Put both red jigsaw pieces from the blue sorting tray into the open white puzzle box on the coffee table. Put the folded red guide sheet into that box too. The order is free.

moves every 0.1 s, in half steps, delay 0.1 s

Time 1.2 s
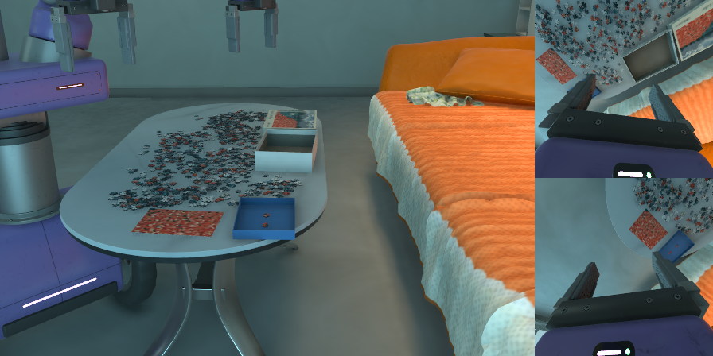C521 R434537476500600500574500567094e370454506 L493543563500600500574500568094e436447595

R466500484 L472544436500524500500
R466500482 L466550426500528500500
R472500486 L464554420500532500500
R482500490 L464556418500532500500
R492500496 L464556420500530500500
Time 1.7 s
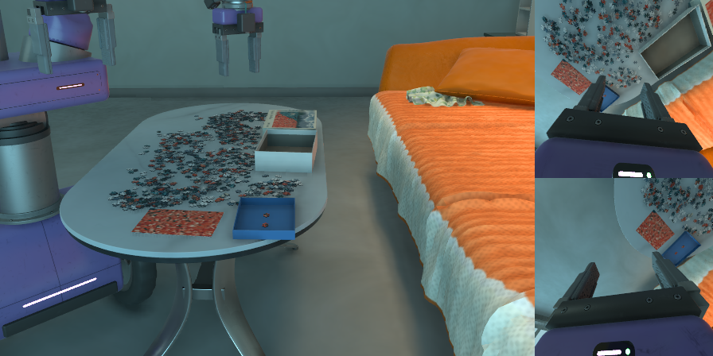C521 R426537472500600500574500568094e364451505 L485555546500600500588500548062e440451586

R498500498 L466556420500532500500
L464554420500532500500
L464554420498532498500
L464556420498532500500
L466556420500530500500
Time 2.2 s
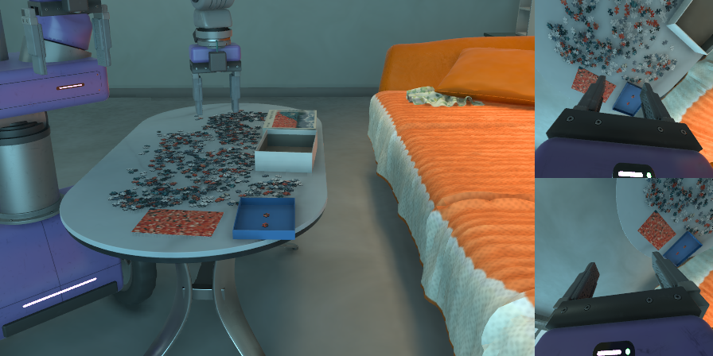C521 R425537472500600500574500567094e363450504 L474570524500600500598500520062e443461570

L464556420500530500500
L464556420500528500500
L466562424500524500500
L468564428498520500500
L472562438498514500500
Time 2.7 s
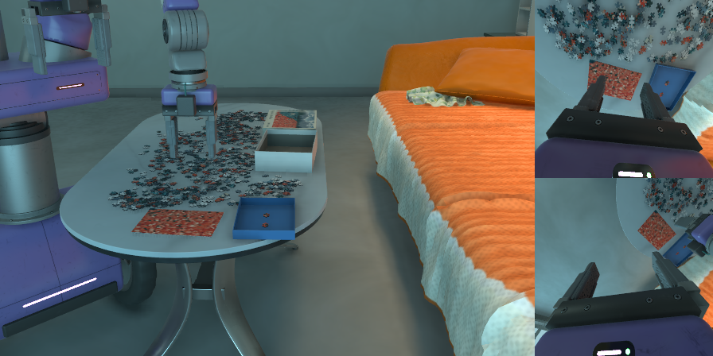C521 R425537472500600500574500567094e363450504 L464586503500600501600500493062e443476552

L478558452
L486544466500502498500
L492528478
L496512490
L498504498
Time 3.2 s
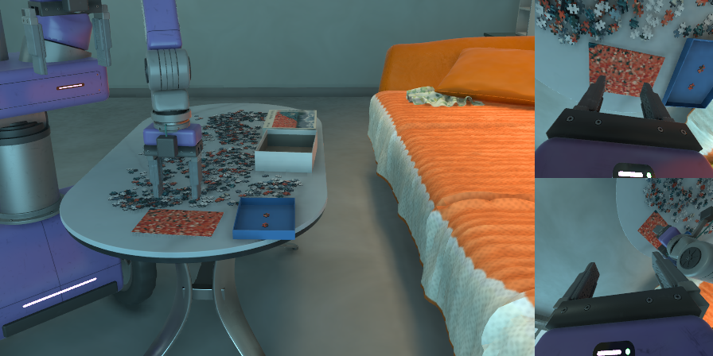C521 R425537472500600500574500567094e363450504 L458600490500600501599500486062e440490542

hold
hold
hold
L502524500
L500548500
L500556502
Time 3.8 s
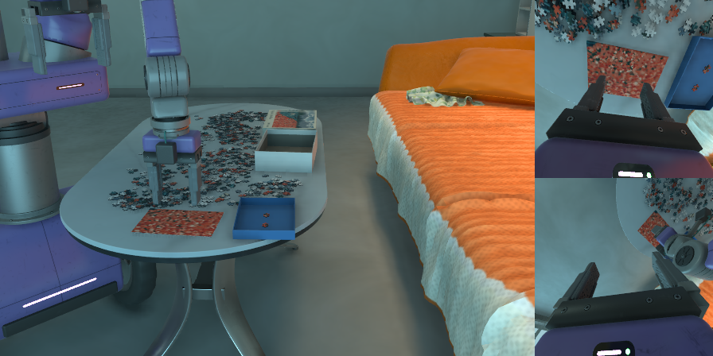C521 R425537472500600500574500567094e364450504 L458604490500600500599500486062e440492541

L500548500
L500532500
L500516500
L500506500
hold
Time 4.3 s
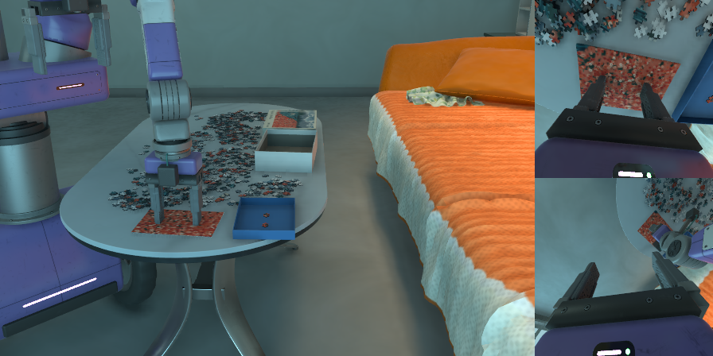C521 R425537472500600500574500567094e363450504 L458612490500600500599500486062e440500539

hold
L500506502500500500492
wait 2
L500506500500500500492
L500506500500500500492
L500506502500500500492
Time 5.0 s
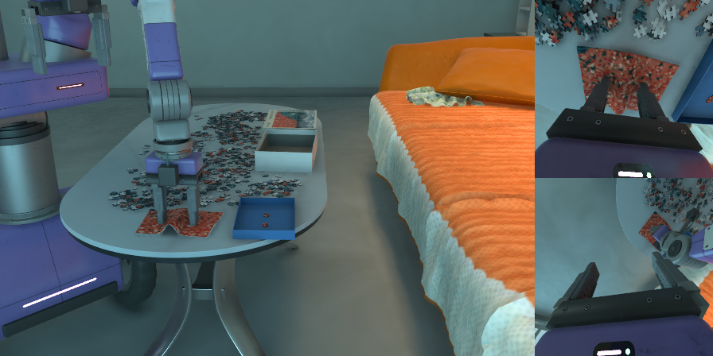C521 R425537472500600500574500567094e364450504 L458612490500600500599500486051e440501540

L498506502500500500492
L498506502500500500492
L500506502500500500492
L500506502502500500492
L500506502502500500492
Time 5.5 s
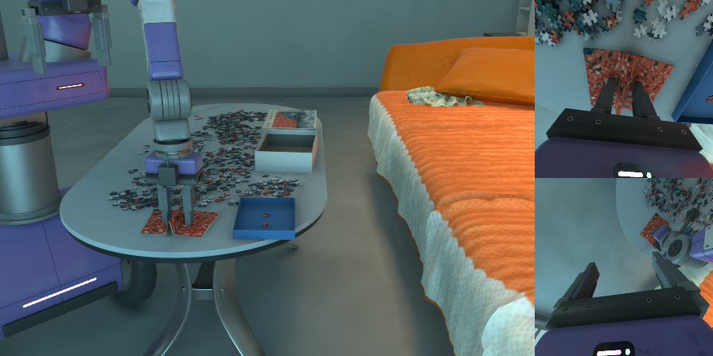C521 R425537472500600500574500567094e364450504 L458612490500600500599500486033e440500540

L498506502500500500492
L498506502500500500492
L500506502500500500492
L500506500500500500492
L500506502500500500494
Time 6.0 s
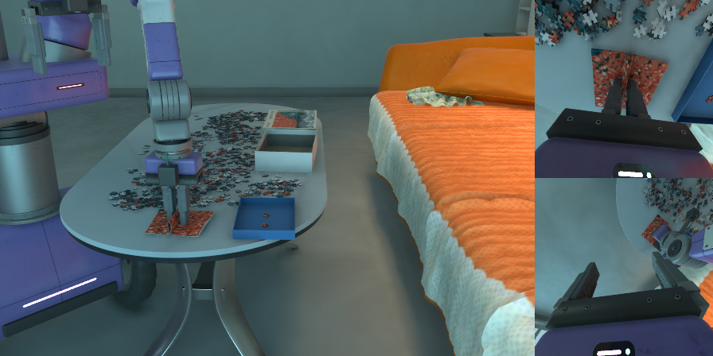C521 R425537472500600500574500567094e364450504 L458612490500600500599500486014e440500540

L498506502500500500496
L498506502500500502497
hold
L500506502502500500500
hold
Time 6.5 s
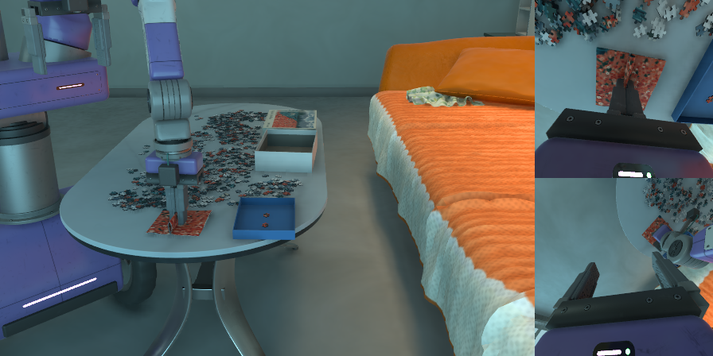C521 R425537472500600500574500567094e363450504 L458612490500600499599500486005e440500540

L498506502500500500497
hold
L500506502
hold
L500492502
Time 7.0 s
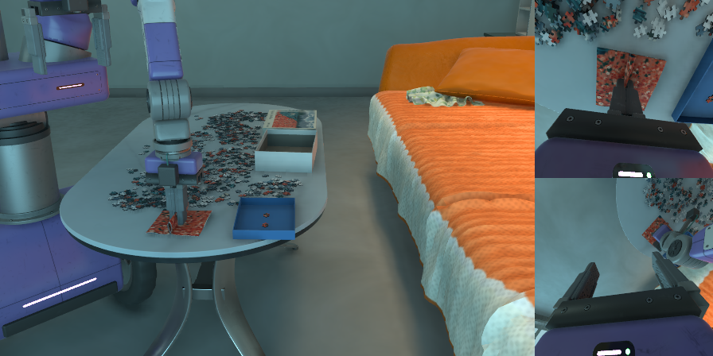C521 R425537472500600500574500567094e364450504 L458612490500600500599500486004e440500540

L500466502
L502432502
L502406506500496500500
L512412526502488500500
L528436552502476500500
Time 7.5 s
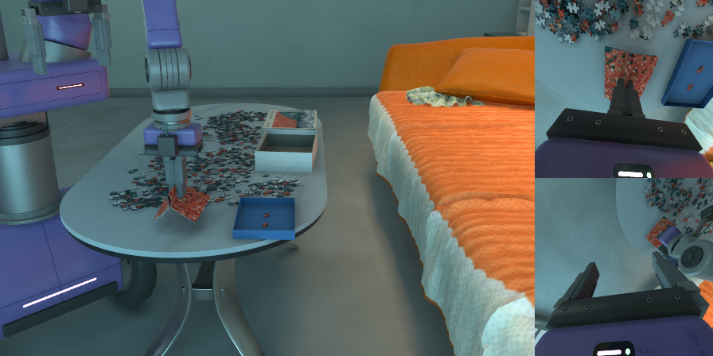C521 R425537472500600500574500567094e364450504 L459596492501600499599499488004e440489543

L538462572500468502500
L542482580500464502500
L544492582500462500500
L544494582500462500500
L542494582500462500500
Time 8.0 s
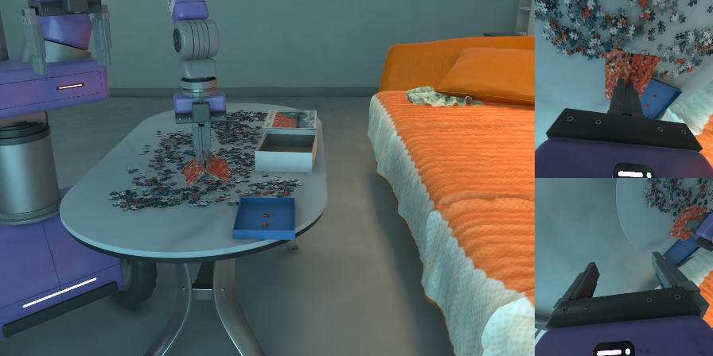C521 R425537472500600500574500567094e363450504 L470589512500600500598500520003e444476555

L544494582502464500500
L544492580502464500500
L542494580500462500500
L542494580500462500500
L544492582500464500500
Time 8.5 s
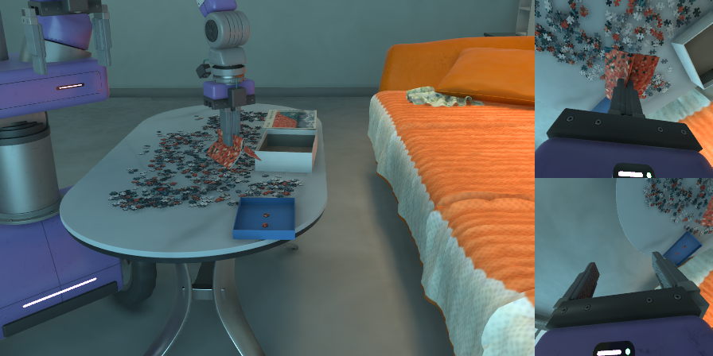C521 R425537472500600500574500567094e364450504 L483587534500600500585500553003e449471567

L544494582500464500500
L544494582500462500500
L542494580500462500500
L542492580500464500500
L544492582500464500500
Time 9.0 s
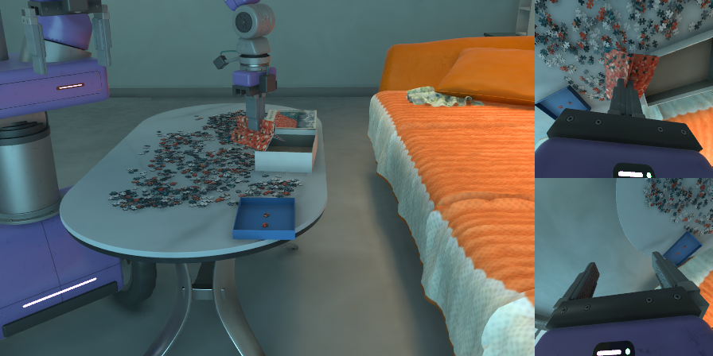C521 R425537472500600500574500567094e363450504 L495585556500600500561500579003e453469579

L544494582500462500500
L542494580500462500500
L542494580500464500500
L542506578500464500500
L540526574502466500500
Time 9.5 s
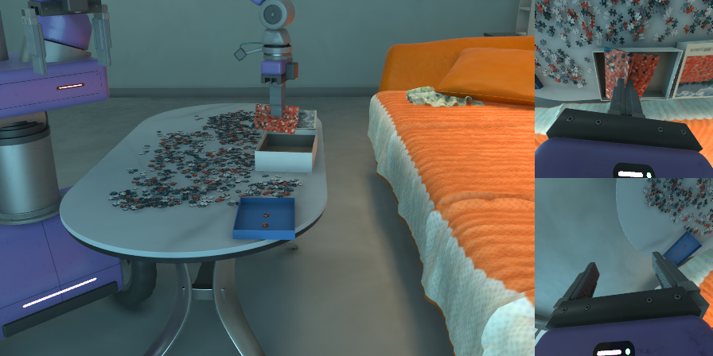C521 R425537472500600500574500567094e363450504 L508583578500600500530500595003e456471590

L530556556502474500500
L516584528500486498500
L506596508
L500588500
L500568500500500500500
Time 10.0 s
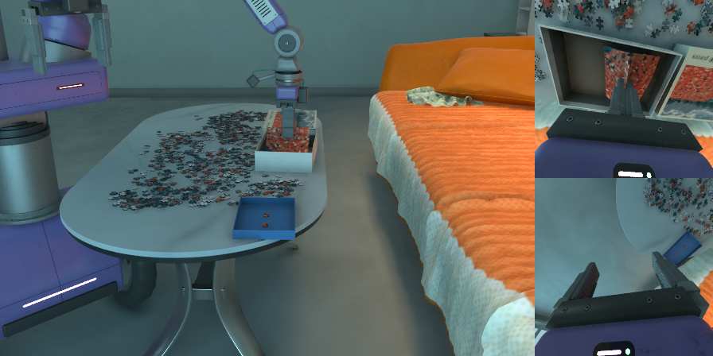C521 R425537472500600500574500567094e363450504 L513603588500600500514500599003e463487594

L500544500
L500524500
hold
L498502500
hold
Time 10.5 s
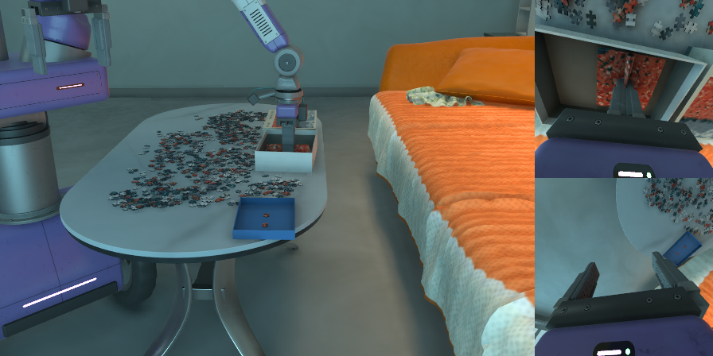C521 R425537472500600500574500567094e363450504 L513611588500600500514500599003e465496594

hold
hold
L500500500500500500537
hold
hold
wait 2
